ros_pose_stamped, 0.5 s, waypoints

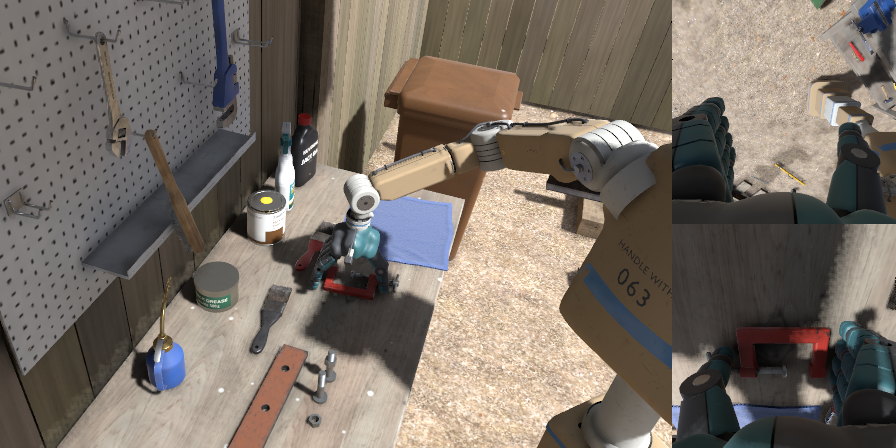R 259 -646 28, 0 0 -100, 77 -64 0, 151, tips 0 -89 181, 43 88 184, 14 88 184, -14 88 184, -43 88 184. L 376 611 714, 0 0 -100, 0 -100 0, 156, tips 0 97 180, 43 -93 183, 14 -93 183, -14 -93 183, -43 -93 183. Camera 892 346 1110, -40 -68 -61, -89 45 8
right_pose: {position: {x: 0.2589, y: -0.6456, z: 0.0277}, orientation: {x: -0.904, y: -0.427, z: 0.000, w: 0.001}}
right_gripper: {position: 0.1511}
right_thumb: {thumb_x: 0.0000, thumb_y: -0.0888, thumb_z: 0.1812}
right_index: {index_x: 0.0427, index_y: 0.0881, index_z: 0.1838}
right_middle: {middle_x: 0.0142, middle_y: 0.0881, middle_z: 0.1838}
right_ring: {ring_x: -0.0142, ring_y: 0.0881, ring_z: 0.1838}
right_little: {little_x: -0.0427, little_y: 0.0881, little_z: 0.1838}
left_pose: {position: {x: 0.3760, y: 0.6111, z: 0.7139}, orientation: {x: -1.000, y: 0.001, z: 0.001, w: 0.000}}
left_gripper: {position: 0.1564}
left_thumb: {thumb_x: 0.0000, thumb_y: 0.0966, thumb_z: 0.1802}
left_index: {index_x: 0.0427, index_y: -0.0934, index_z: 0.1834}
left_middle: {middle_x: 0.0142, middle_y: -0.0934, middle_z: 0.1834}
left_ring: {ring_x: -0.0142, ring_y: -0.0934, ring_z: 0.1834}
left_little: {little_x: -0.0427, little_y: -0.0934, little_z: 0.1834}

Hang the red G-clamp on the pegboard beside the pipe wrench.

right_pose: {position: {x: 0.2582, y: -0.6453, z: 0.0249}, orientation: {x: -0.904, y: -0.427, z: 0.000, w: -0.001}}
right_gripper: {position: 0.1457}
right_thumb: {thumb_x: 0.0000, thumb_y: -0.0904, thumb_z: 0.1800}
right_index: {index_x: 0.0427, index_y: 0.0866, index_z: 0.1829}
right_middle: {middle_x: 0.0142, middle_y: 0.0866, middle_z: 0.1829}
right_ring: {ring_x: -0.0142, ring_y: 0.0866, ring_z: 0.1829}
right_little: {little_x: -0.0427, little_y: 0.0866, little_z: 0.1829}
left_pose: {position: {x: 0.3757, y: 0.6117, z: 0.7137}, orientation: {x: -1.000, y: 0.001, z: 0.000, w: 0.000}}
